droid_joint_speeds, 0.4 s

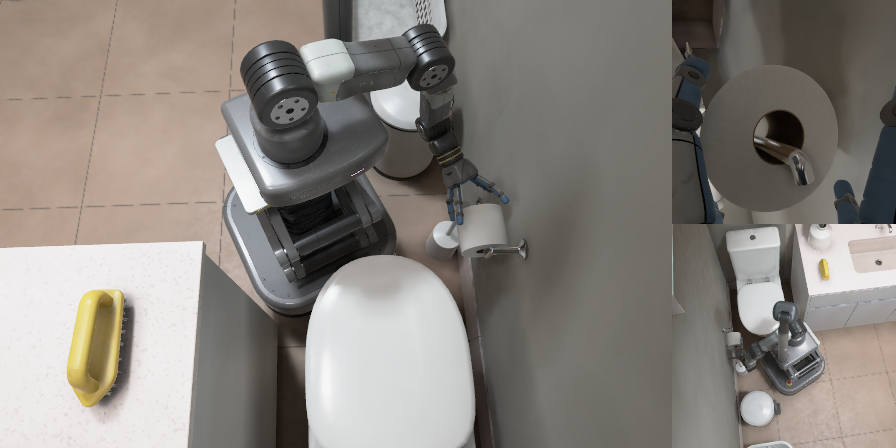R joints -85 96 77 83 -65 -42, 257 356 39, 91 8 -41, 29 58 76, 126, tips 0 -73 123, 96 0 109, 0 73 123, -92 0 113. Torso joints 49. Camera 494 -111 1096, -32 13 -94, 45 89 -3

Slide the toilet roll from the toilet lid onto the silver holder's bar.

[-0.32, -0.56, 0.70, 0.20, 0.18, 0.29, 0.00, 0.000, 0.000, 0.000, 0.000, 0.000, 0.000, 0.000, 0.000, 0.000, 0.002, 0.000, 0.002, 0.000]
